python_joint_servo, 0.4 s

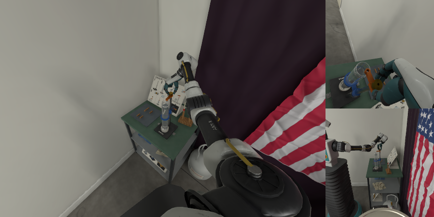R joints 65 34 49 54 -106 -68, 567 -452 368, 0 0 -100, 53 85 0, 23, tips 14 27 124, 24 66 125, 6 65 126, -10 41 66, -21 39 59. Torso joints 449. Base. Head -33 42. Camera 63 -51 799, 62 -41 -67, -55 -84 0
arm.servo_j([1.127, 0.597, 0.853, 0.938, -1.855, -1.185])
arm.gripper.move(0.023)
arm.move_thumb(0.014, 0.027, 0.124)
arm.move_index(0.024, 0.066, 0.125)
arm.move_middle(0.006, 0.065, 0.126)
arm.move_ring(-0.010, 0.041, 0.066)
arm.move_little(-0.021, 0.039, 0.059)
torso.move(0.449)
base.move(0.000, 0.000, 0.000)
head.move(-0.582, 0.733)

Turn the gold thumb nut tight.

arm.servo_j([0.866, 0.662, 1.266, 0.950, -1.684, -0.639])
arm.gripper.move(0.004)
arm.move_thumb(0.018, 0.059, 0.112)
arm.move_index(0.022, 0.051, 0.120)
arm.move_middle(0.006, 0.049, 0.119)
arm.move_ring(-0.010, 0.041, 0.063)
arm.move_little(-0.020, 0.040, 0.056)
